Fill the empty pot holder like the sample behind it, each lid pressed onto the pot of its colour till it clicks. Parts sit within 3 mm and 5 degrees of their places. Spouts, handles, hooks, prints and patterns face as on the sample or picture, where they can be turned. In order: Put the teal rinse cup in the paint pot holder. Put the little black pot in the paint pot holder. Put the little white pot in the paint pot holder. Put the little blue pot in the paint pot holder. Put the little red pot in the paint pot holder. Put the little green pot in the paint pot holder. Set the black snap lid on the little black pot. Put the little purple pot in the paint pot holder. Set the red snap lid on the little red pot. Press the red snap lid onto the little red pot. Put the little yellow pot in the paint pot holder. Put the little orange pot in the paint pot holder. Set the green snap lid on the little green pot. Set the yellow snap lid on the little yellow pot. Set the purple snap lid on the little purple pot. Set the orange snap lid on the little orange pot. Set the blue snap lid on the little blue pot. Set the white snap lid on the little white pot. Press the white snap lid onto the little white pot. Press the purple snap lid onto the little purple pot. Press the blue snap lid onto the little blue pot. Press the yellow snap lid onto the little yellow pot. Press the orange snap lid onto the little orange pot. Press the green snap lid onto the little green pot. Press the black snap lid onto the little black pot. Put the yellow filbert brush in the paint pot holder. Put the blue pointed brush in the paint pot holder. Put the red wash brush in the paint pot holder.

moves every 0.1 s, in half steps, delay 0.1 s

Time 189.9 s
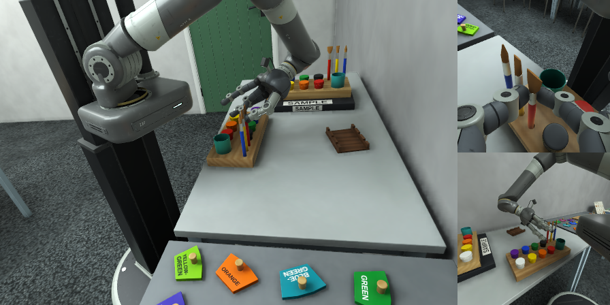C532 R503596454426545450444500583006t500483675i530595676m500512678r470594676e505498435

R500500500500502500500
R499502498500504500500
R497502499500504500500t500504499m500495498
R498500501t500499500m500499500
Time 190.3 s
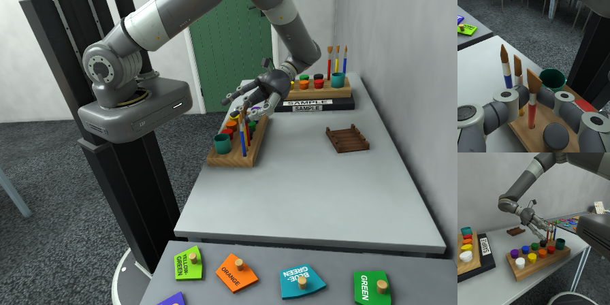C532 R503597454425545452446500584006t500483675i530595676m500513678r470594676e505499434

Rt500498500m500501500
Rt500497500m500502500
Rt500496500m500504500
hold
Rt500498500i500510495m500504500r500510495
Ri500517491m500503500r500519489
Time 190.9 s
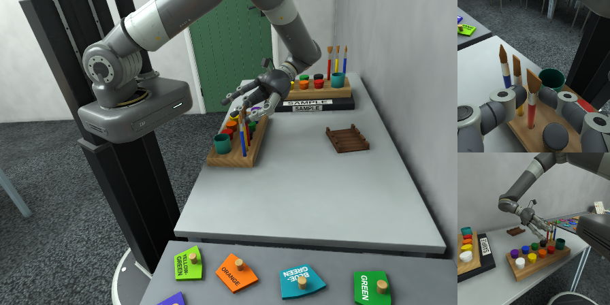C532 R503597454425545452446500584015t500479676i530595676m500517678r470595676e505499434

Ri500517490r500520488
Ri500516489r500519487
Ri500514489m500501500r500513491
Rt500499500i500511492r500508494
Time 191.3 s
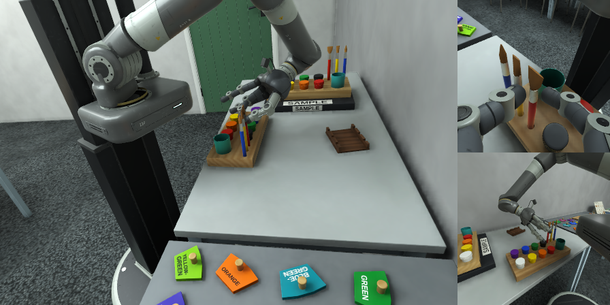C532 R503597454425545452446500584018t500478676i530615664m500519678r470618662e505499434

Ri500507495r500504497
hold
hold
hold
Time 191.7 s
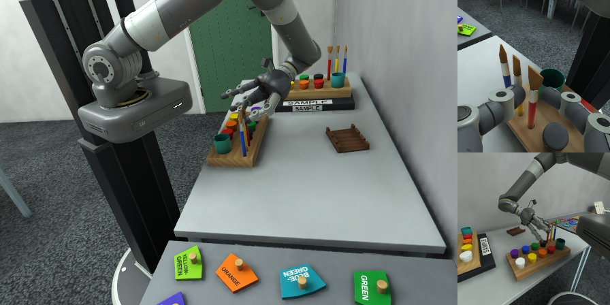C532 R503597454425545452446500584019t500478676i530624658m500520678r470624658e505499434

R504498498i500501499
R517492508
R532482516t500496500m500504500
R557470513t500490500i500502498m500511500
